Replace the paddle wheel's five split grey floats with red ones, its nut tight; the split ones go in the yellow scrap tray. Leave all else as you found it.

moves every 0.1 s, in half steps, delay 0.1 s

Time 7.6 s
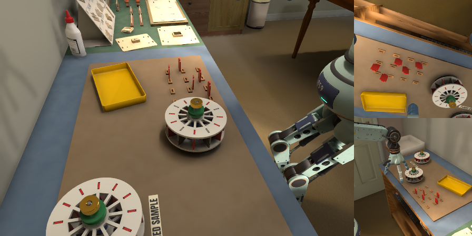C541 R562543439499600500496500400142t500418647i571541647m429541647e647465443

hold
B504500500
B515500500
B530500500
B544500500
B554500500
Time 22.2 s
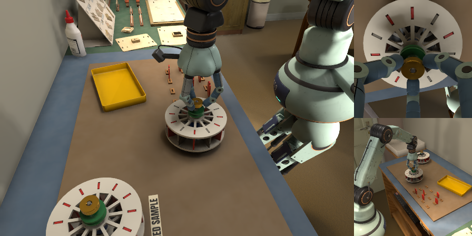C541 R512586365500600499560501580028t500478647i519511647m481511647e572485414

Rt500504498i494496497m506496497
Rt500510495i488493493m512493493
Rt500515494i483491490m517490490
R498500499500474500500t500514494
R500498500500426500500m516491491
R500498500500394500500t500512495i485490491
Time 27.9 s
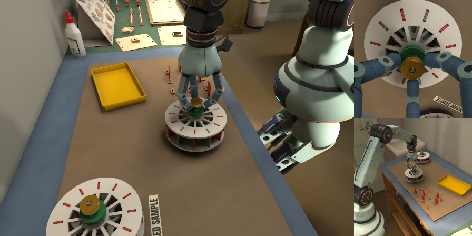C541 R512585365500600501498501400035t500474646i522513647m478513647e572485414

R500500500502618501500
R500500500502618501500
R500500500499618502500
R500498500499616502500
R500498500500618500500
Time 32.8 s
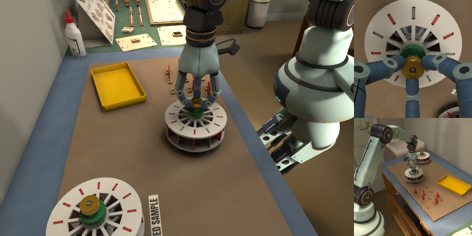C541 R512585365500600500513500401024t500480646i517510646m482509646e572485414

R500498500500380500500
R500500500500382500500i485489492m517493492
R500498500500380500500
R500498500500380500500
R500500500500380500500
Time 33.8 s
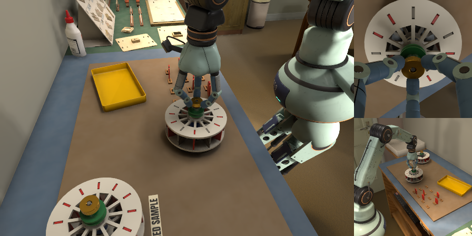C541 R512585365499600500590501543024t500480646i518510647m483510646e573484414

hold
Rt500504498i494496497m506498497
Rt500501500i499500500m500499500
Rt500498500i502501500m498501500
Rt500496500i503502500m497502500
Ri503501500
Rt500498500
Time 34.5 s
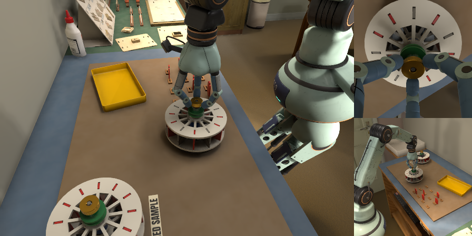C541 R512585365499600500590501543031t500476646i521512647m479511646e573484414

Ri502501500m498501500
Rt500499500
R500500500500526500500
R500500500500574500500
R500500500500606500500
R500500500500618500500
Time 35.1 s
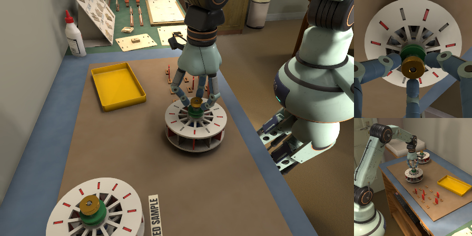C541 R512585365499600500600501497035t500474646i522513647m478512646e573485414

R500500500500618500500
R500500500500620500500
R500500500500616500500
R500500500502618501500
R500500500502620501500
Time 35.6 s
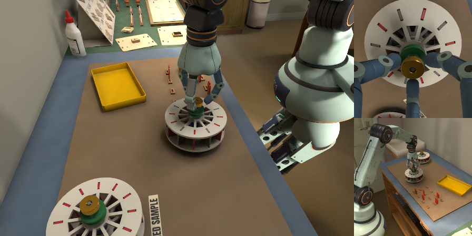C541 R512585365500600501542501409035t500474646i522513647m478512646e573485414

R500500500500620500500
R500500500500618500500
R500500500500618500500
R500500500500618500500
R500500500500616500500
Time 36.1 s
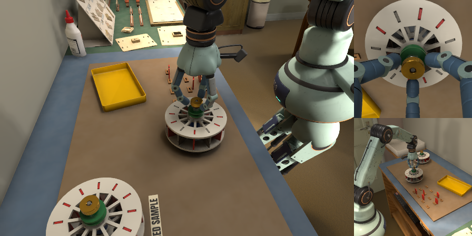C541 R512585365501600500437501423035t500474646i522513647m478512646e572485414

R500500500502618501500
R500500500500618503500
R500500500499620502500
R500498500500620500500
R500500500500618500500
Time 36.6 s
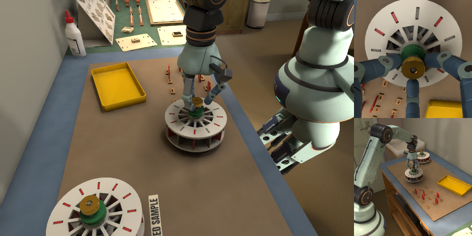C541 R512585365501600500403501523035t500474646i522513647m478512646e572485414

R500500500500620500500
R500500500502620501500
R500500500502616501500
R500500500499616502500
R500500500499618502500
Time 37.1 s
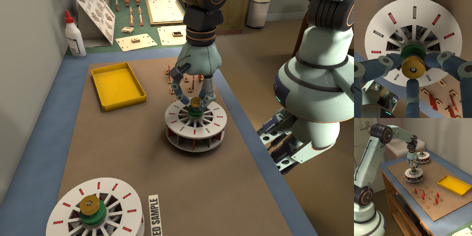C541 R512585365500600499478501597035t500474646i522513647m478512646e573485414

R502500501502618501500
R500500500502618501500
R500500500500594500500
R500500500500542500500
R500500500500510500500
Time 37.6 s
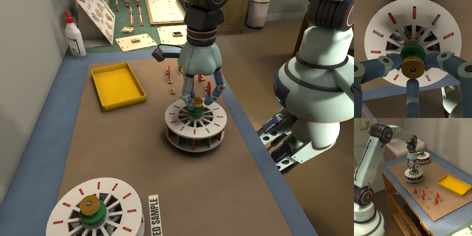C541 R512585365500600500560501580035t500474646i522513647m478512646e573484414

hold
R500500500500500500500
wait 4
R500502500
hold
hold
hold
Rt500504500i495497499m504498500
hold
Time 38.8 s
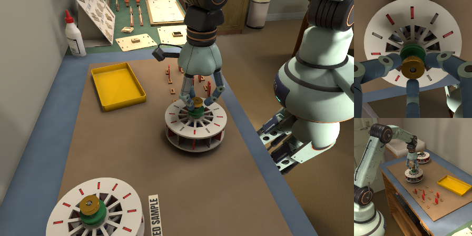C541 R512585365500600500560501580035t500475646i522513647m478512646e573485414

Rt500504500m504498500
Rt500504500i496498500m504498500
Rt500499500i500501500m504498500
Rt500504499i494497498m506497498
Rt500508496i489494494m511494494
Rt500509496i488493494m511494494
R500500500500474500500
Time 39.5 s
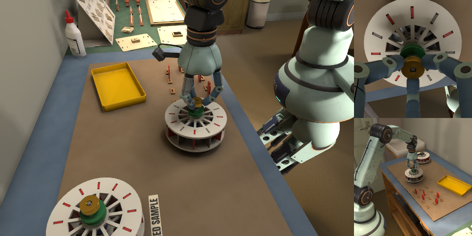C541 R512585365500600500558501582025t500479646i518510646m483510646e573485414

R500500500500426500500
R500500500500392500500
R500500500500384500500t500508497
R500498500498382499500t500509496i487492493m513493493
R500498500500382497500t500511495i486490492m515492492
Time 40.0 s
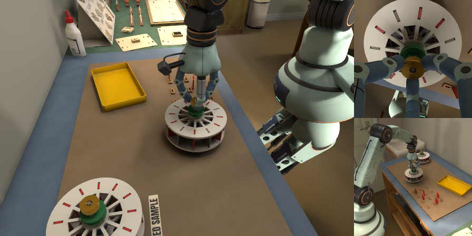C541 R512585365500600499472501596024t500480646i517511646m482510646e573485414

R500500500500382500500i485490492
R501500498500382500500
R501498498500380500500
R500498500500380497500
R500498500500380497500
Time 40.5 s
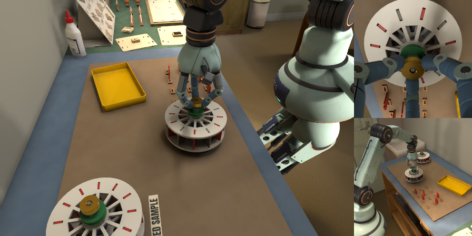C541 R512585365501600500402501518024t500480646i517510646m482509646e572485414

R501498498500380500500
R503498500500382500500
R502498501498380499500
R500500500498380499500i487489493m516493492
R500498500500382500500
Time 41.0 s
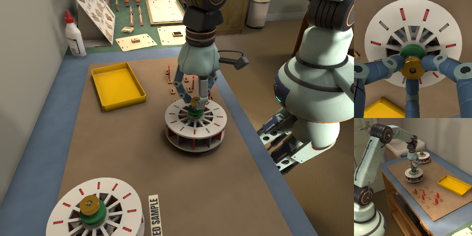C541 R512585365500600500450500413024t500480646i517510646m482509646e572485414

R502498501500382500500
R502500501501384498500
R500498500501382498500
R500498500500380500500
R502498501500382500500
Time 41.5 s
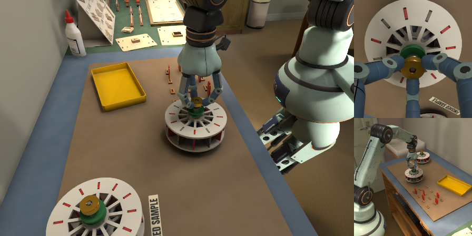C541 R512585365500600501546501411024t500480646i518510646m483510646e572485414

R502498501500380500500
R500498500500380500500
R500496500500382500500
R500494500500382500500
R500494500500380500500
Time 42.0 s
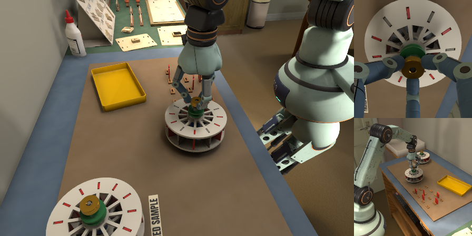C541 R512585365499600500600501502024t500480646i518510646m483510646e573484414

R500494500500408500500
R500494500500454500500
hold
Ri485490491
hold
R500500500500500500500
hold
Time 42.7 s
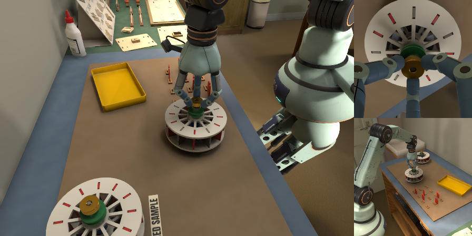C541 R512585365499600500590501543024t500480646i518510646m483510646e573484414

hold
hold
R500500500
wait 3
Rt500508497i490493495m511494495
Rt500502499i497498499m503498499
Rt500499500i501501500m499501500
Rt500497500i503502500m497502500
Rt500496500m497502500
Ri502501500
Ri502501500m498502500
Ri502501500m498501500
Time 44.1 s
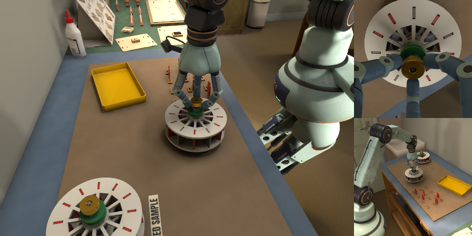C541 R512585365499600500590501543033t500475646i521512646m479512646e573484414

R500500500500512500500t500499500i502501500m498501500
R500496500500554500500
R500494500500598500500
R500496500500616500500
R500500500500618500500
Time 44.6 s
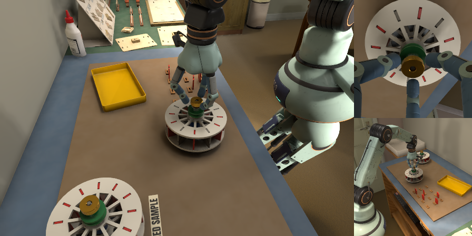C541 R512584365500600500599500483036t500474646i523513646m477513646e573484414

R500502500500618500500
R500500500502618501500t500499501
R500500500502618501500
R501500498500620500500
R500500500500618500500
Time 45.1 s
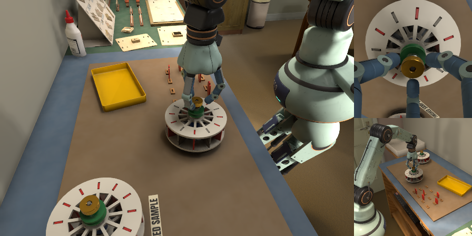C541 R512584365500600501528500404037t500473647i523513646m477513646e573485414

R500500500502618501500
R500502500502620501500
R500502500499618502500
R500500500499616502500
R500500500500618500500
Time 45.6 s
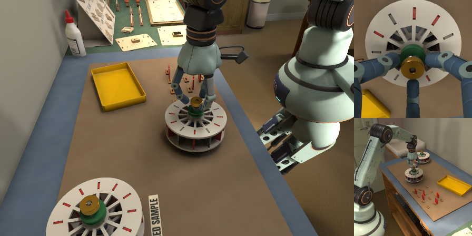C541 R512584365500600500427500431037t500473647i523513646m477513646e573485414

R500500500500620500500
R500500500500620500500
R500500500500618500500
R500500500502620501500
R500500500502618501500
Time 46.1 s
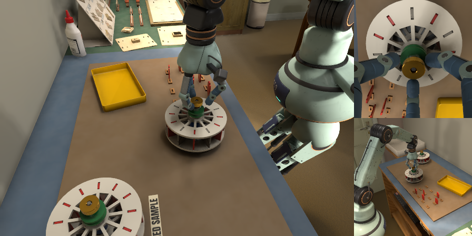C541 R512585365501600500411501546037t500473647i523513646m477513646e572485414

R500500500499618502500
R500500500499620502500
R502500501500620500500
R500502500502618501500
R500502500502616501500
